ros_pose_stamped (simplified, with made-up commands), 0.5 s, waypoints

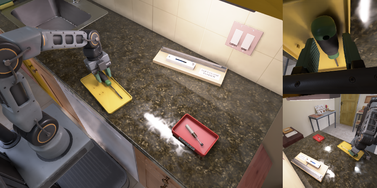R 397 20 31, -3 -24 -97, 99 -16 1, 42. Base. Camera 91 -520 686, 42 42 -80, 67 -74 -3
pose: {position: {x: 0.3972, y: 0.0203, z: 0.0307}, orientation: {x: 0.756, y: 0.642, z: -0.092, w: 0.082}}
gripper: {position: 0.0418}
base: {forward: 0.0000, left: 0.0000, turn_left: 0.000}

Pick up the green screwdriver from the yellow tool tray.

pose: {position: {x: 0.3965, y: 0.0204, z: 0.0210}, orientation: {x: 0.751, y: 0.648, z: -0.093, w: 0.084}}
base: {forward: 0.0001, left: 0.0000, turn_left: 0.001}
